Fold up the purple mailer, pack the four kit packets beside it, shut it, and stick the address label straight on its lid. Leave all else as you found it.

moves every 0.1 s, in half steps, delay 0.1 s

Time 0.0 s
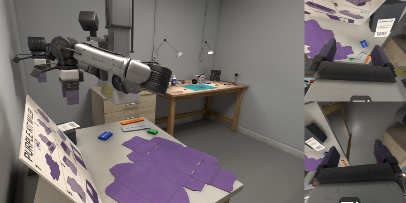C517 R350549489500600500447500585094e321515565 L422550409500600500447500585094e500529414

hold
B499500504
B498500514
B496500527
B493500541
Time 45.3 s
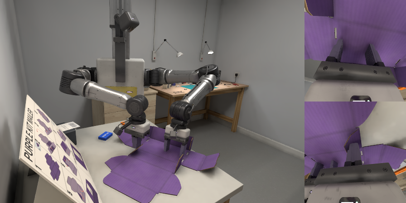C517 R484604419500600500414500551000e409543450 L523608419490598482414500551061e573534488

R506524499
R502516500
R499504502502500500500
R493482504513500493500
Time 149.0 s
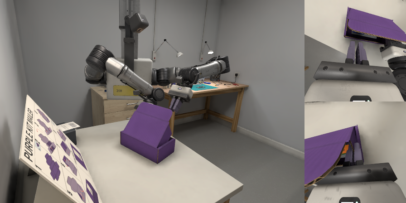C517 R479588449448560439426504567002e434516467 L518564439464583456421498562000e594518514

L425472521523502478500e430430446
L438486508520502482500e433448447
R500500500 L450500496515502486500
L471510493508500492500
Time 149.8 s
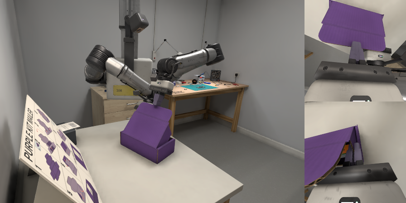C517 R479588449448560439426503567002e434516467 L503563441477593471422500562000e579506501

R500498500500500500515
hold
hold
hold
L500502500
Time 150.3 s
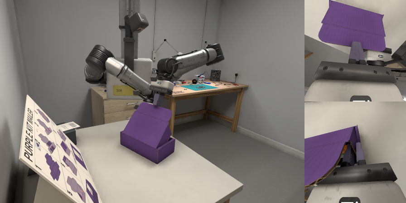C517 R479588449448561440426503567017e434516467 L503563441477593471422500563000e579506501

hold
R512488513
R530466536
R532454552502496500500
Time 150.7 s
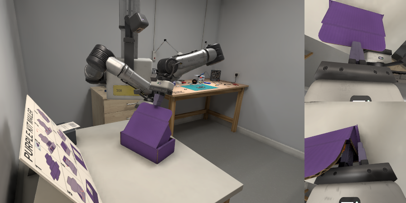C517 R482585452448560439426503567017e436514469 L503563441477593471422500562000e579507501

R512458553506490500500
R480474544513480503500
R455488534519472503500e445466496
R441498521521470503483e430464493
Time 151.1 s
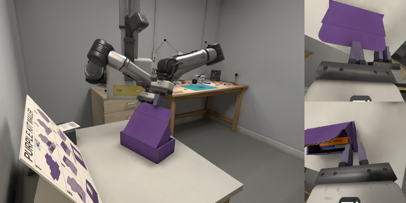C517 R479579462456565438417497556017e432508470 L503563441477593471422500563000e579507501

R437500510523468502500e419472490
R441504495523468502500
R445504477523468502500
R447506464521468503500
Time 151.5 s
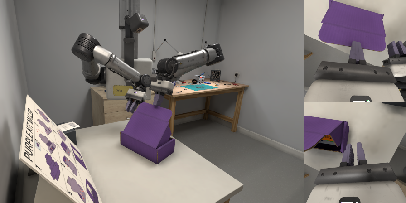C517 R467579461469575441407488534004e413504467 L503563441477593471422500563000e579507501

R451508453521468503500
R454510448521468503500
R457508447523468502500
R466510449523468502500
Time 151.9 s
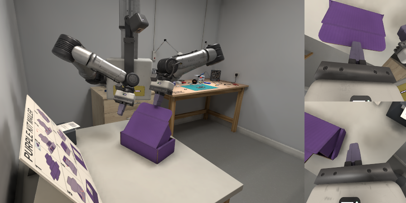C517 R457581451481583448402483509000e393507465 L503563441477593471422500562000e579507501

R476512448521468503500
R489512449521468503500 L500502500
R501512448521468503500
R514514449521466503500
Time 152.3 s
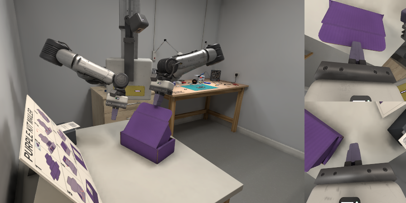C517 R454583441489590457403482487000e383511465 L503563441477593471422500562000e579507501

R524518450521466503500
R535520450521468503500
R543520450521468503500
R547518451521466503500
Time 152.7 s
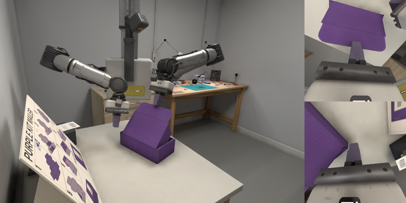C517 R461587429497596472410485459000e386520461 L503563441477593471422500563000e579507501

R547520451521466503500
R547520451521468503500
R545520451521468503500
R546520455521466501500 L500502498493502506500
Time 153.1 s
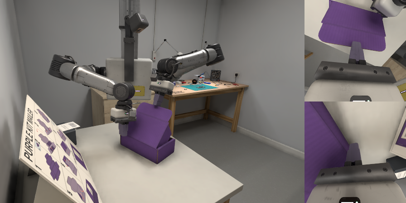C517 R471591418500599488423492437000e398529457 L503563441477593471422500563000e579507501

R544524462521466501500 L499502496481504515500
R542530477517474502500 L499502496480504518500
R539536498509486502500
R527530508
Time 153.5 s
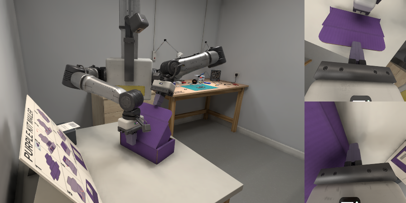C517 R479596413500600500435500424000e409537456 L503563440468587462423500564000e583510504

R512516505
hold
hold
hold
R500502500500502500500 L502508500488500509500
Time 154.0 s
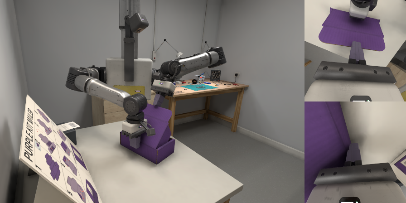C517 R481600414500600500436500423000e412539456 L503563440468587462423500564000e584510504

R500506500 L506518500476502519500
R503506503500502500500 L510528506469502524500e543540532
L508532508472500526500
R503502505 L506534507473500523500
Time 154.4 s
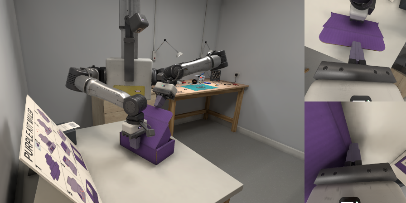C517 R481600414500600500435500424000e412540456 L504566441457574449424500565000e592517510

R506502507 L503536503476500521500
L500538500483500515500
L498542499488500511500
L495540495492500508500
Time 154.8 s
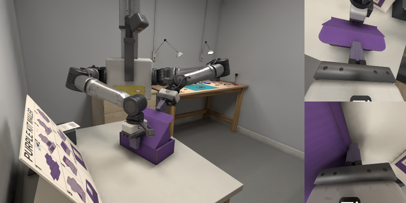C517 R481600414500600500435499424000e412540456 L506571443448561440424500565000e597526514

R504502507 L495538495495500505500
R503502505 L492538494
R501502504 L492538492500500500500
R500504502 L489536488510500491500
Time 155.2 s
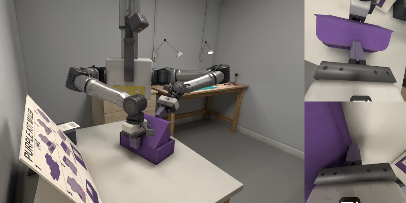C517 R481600414500600500435500424000e412540456 L505578442446556437424500565000e598534512

R500506502 L489530488520500482500e464460458
R500510502 L491526490526500479500e458442457
R501512504 L497524495526498479500e458444463
R501514504e504502501 L498522499526498479500e460454467
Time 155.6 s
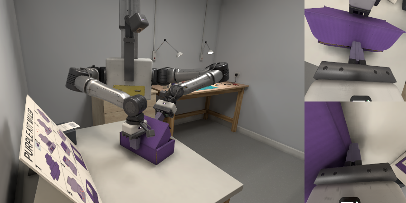C517 R481601414500600500435500424000e412541456 L503585440453570446424500565000e590526504

R503516503e504502501 L500520498524500479500e463464470
R503518503 L500520500518500483500e473480476
R503520505 L502518501513500488500e483496484
R503522505 L501516504509500494500e493508489
